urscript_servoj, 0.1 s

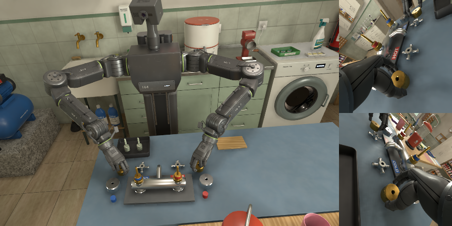R joints 100 51 -125 107 75 -27 20, 517 -165 27, 0 0 -100, 72 70 0, 48, tips 12 9 104, 20 71 105, 5 70 105, -8 33 56, -18 33 50. L joints 93 54 -115 106 78 -31 11, 522 172 27, 0 0 -100, -70 72 0, 49, tips 13 -7 105, 20 -69 105, 5 -69 105, -8 -34 55, -18 -33 50. Torso joints 678. Base. Camera 1136 67 735, -82 -1 -57, 3 100 -6
servoj([1.7528, 0.8975, -2.1770, 1.8757, 1.3028, -0.4698, 0.3563]) # right
rq_move(102) # right
set_thumb([0.012, 0.009, 0.104]) # right
set_index([0.020, 0.071, 0.105]) # right
set_middle([0.005, 0.070, 0.105]) # right
set_ring([-0.008, 0.033, 0.056]) # right
set_little([-0.018, 0.033, 0.050]) # right
servoj([1.6194, 0.9477, -1.9991, 1.8439, 1.3630, -0.5469, 0.1953]) # left
rq_move(98) # left
set_thumb([0.013, -0.007, 0.105]) # left
set_index([0.020, -0.069, 0.105]) # left
set_middle([0.005, -0.069, 0.105]) # left
set_ring([-0.008, -0.034, 0.055]) # left
set_little([-0.018, -0.033, 0.050]) # left
set_torso([0.678])
set_base([0.000, 0.000, 0.0000])

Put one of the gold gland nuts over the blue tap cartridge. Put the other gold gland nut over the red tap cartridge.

servoj([1.7332, 0.8914, -2.1819, 1.8648, 1.2752, -0.4529, 0.3719]) # right
rq_move(127) # right
set_thumb([0.012, 0.013, 0.104]) # right
set_index([0.020, 0.066, 0.105]) # right
set_middle([0.005, 0.065, 0.105]) # right
servoj([1.6095, 0.9386, -2.0128, 1.8310, 1.3491, -0.5256, 0.2011]) # left
rq_move(124) # left
set_thumb([0.013, -0.011, 0.105]) # left
set_index([0.020, -0.064, 0.105]) # left
set_middle([0.005, -0.064, 0.105]) # left
set_torso([0.679])
set_base([0.000, 0.000, -0.0002])
